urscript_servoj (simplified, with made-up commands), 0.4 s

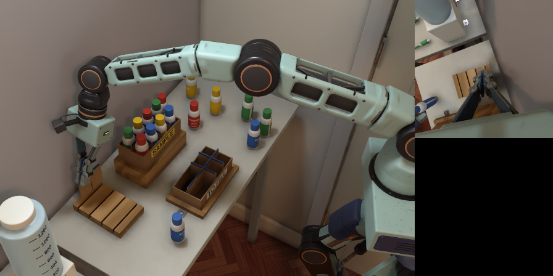R joints 6 71 10 37 9 64 -70, 768 56 118, 16 30 -94, 90 -45 0, 1. Torso joints 372. Camera 373 817 1153, 8 -67 -74, -99 -15 3
servoj([0.0972, 1.2345, 0.1790, 0.6477, 0.1615, 1.1234, -1.2192])
rq_move(254)
set_torso([0.372])

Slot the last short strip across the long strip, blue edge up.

servoj([0.1219, 0.9596, 0.1373, 1.1483, 0.2080, 0.8370, -1.0329])
rq_move(255)
